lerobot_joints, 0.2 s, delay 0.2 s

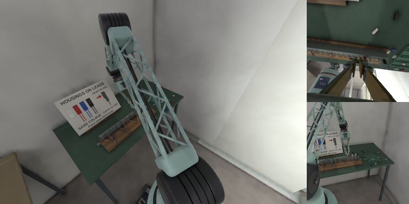R joints 22 58 82 -13 73 -15, 679 -348 112, -57 0 -82, 0 -100 1, 10. Torso joints 181. Camera 35 145 820, 49 -58 -65, -76 -64 0
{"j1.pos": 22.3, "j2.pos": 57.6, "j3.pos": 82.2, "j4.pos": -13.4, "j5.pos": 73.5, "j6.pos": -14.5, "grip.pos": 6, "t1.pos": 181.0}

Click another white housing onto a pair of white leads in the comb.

{"j1.pos": 22.3, "j2.pos": 57.9, "j3.pos": 82.3, "j4.pos": -13.4, "j5.pos": 72.9, "j6.pos": -14.5, "grip.pos": 0, "t1.pos": 181.0}
